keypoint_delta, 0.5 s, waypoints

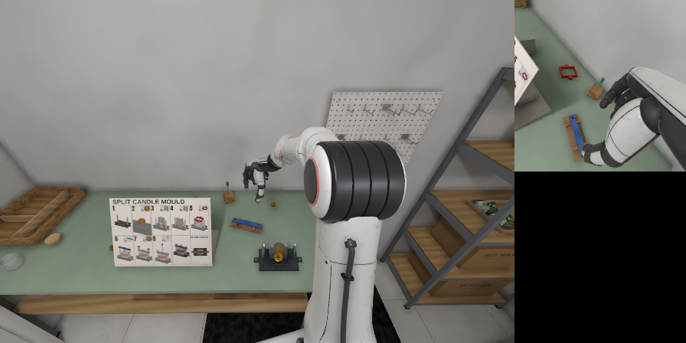R -24 587 661, -17 98 -11, -49 2 87, 54, tips 21 15 176, 21 118 178, 9 62 105, -14 56 93, -30 55 84. Base. Head -13 37. Camera 856, 0 59 81, 100 0 0

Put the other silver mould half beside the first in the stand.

R453475535467504515548502543t500499500i500500500m500500500r500501501l500500500 B500500500
